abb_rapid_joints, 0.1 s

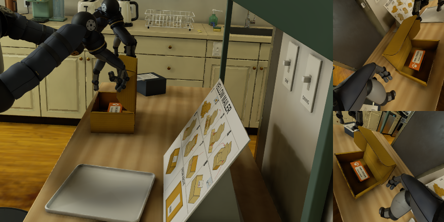R joints 68 39 -44 99 69 -92 18, 568 -173 1049, -13 0 -99, 86 50 -11, 59, tips 15 10 124, 23 84 125, 6 84 125, -10 40 66, -21 39 60. L joints 61 33 -32 98 62 -100 13, 570 179 1049, -13 0 -99, -85 51 12, 29, tips 15 -25 124, 24 -68 125, 6 -69 125, -10 -40 66, -21 -39 60. Torso joints 678. Base. Camera 752 -1355 1425, 1 94 -35, 100 1 5
T_ROB_R: MoveAbsJ [67.6,39.2,-44.1,98.8,69.0,-92.2,17.6], vmax, fine, tool0;
T_ROB_R: g_MoveTo 58.6;
T_ROB_R: Set_thumb [15.1,10.0,124.2];
T_ROB_R: Set_index [23.5,83.5,125.5];
T_ROB_R: Set_middle [6.1,83.7,125.4];
T_ROB_R: Set_ring [-9.7,40.1,66.3];
T_ROB_R: Set_little [-21.2,38.7,59.9];
T_ROB_L: MoveAbsJ [61.4,33.2,-32.3,98.0,62.3,-100.2,12.6], vmax, fine, tool0;
T_ROB_L: g_MoveTo 29.3;
T_ROB_L: Set_thumb [15.3,-24.5,124.1];
T_ROB_L: Set_index [23.5,-68.3,125.0];
T_ROB_L: Set_middle [6.5,-69.3,124.9];
T_ROB_L: Set_ring [-9.8,-40.0,65.8];
T_ROB_L: Set_little [-21.4,-38.9,60.0];
Set_torso [678.0];
Set_base [0.0,0.0,0.0];

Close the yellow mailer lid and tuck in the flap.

T_ROB_R: MoveAbsJ [68.0,38.7,-44.2,97.4,68.9,-92.0,16.9], vmax, fine, tool0;
T_ROB_R: g_MoveTo 48.8;
T_ROB_R: Set_thumb [15.1,19.0,124.2];
T_ROB_R: Set_index [23.5,75.5,125.5];
T_ROB_R: Set_middle [6.1,75.7,125.4];
T_ROB_R: Set_ring [-9.8,40.2,66.0];
T_ROB_R: Set_little [-20.9,38.6,59.9];
T_ROB_L: MoveAbsJ [61.9,32.7,-32.7,96.9,61.5,-100.1,13.0], vmax, fine, tool0;
T_ROB_L: g_MoveTo 29.5;
T_ROB_L: Set_thumb [15.4,-24.3,124.1];
T_ROB_L: Set_index [23.9,-68.4,125.0];
T_ROB_L: Set_middle [6.5,-69.4,124.9];
T_ROB_L: Set_ring [-9.8,-40.1,66.2];
T_ROB_L: Set_little [-21.2,-39.0,60.1];
